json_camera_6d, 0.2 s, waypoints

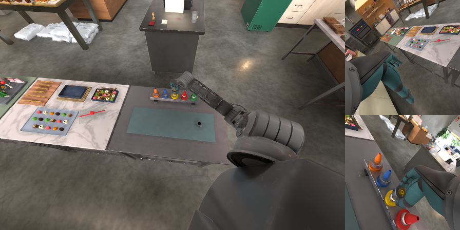R 18 -193 895, 0 47 88, -45 -79 42, 38, tips 15 17 124, 24 70 125, 6 71 125, -10 43 56. L -487 285 281, 0 47 88, 86 44 -24, 96, tips 15 12 123, 21 -106 124, 4 -106 125, -13 -107 122. Base. Head -60 62. Camera 819, 0 -47 -88
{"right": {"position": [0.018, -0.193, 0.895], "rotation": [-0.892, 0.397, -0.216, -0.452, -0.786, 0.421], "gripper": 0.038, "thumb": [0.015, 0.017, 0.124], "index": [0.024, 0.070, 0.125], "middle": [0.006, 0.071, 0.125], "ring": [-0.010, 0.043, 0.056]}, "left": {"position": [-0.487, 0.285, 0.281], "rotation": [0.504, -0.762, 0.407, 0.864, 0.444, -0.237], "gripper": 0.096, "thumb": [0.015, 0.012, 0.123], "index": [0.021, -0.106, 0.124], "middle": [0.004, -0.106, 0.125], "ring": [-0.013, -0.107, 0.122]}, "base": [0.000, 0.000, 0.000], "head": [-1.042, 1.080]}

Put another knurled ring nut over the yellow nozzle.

{"right": {"position": [0.017, -0.182, 0.915], "rotation": [-0.897, 0.393, -0.205, -0.443, -0.790, 0.424], "gripper": 0.023, "thumb": [0.017, 0.040, 0.119], "index": [0.023, 0.059, 0.123], "middle": [0.006, 0.059, 0.121], "ring": [-0.010, 0.043, 0.056]}, "left": {"position": [-0.487, 0.285, 0.281], "rotation": [0.504, -0.762, 0.407, 0.864, 0.445, -0.237], "gripper": 0.096, "thumb": [0.015, 0.012, 0.123], "index": [0.021, -0.106, 0.124], "middle": [0.004, -0.106, 0.125], "ring": [-0.012, -0.107, 0.122]}, "base": [0.000, 0.000, 0.000], "head": [-1.027, 1.077]}
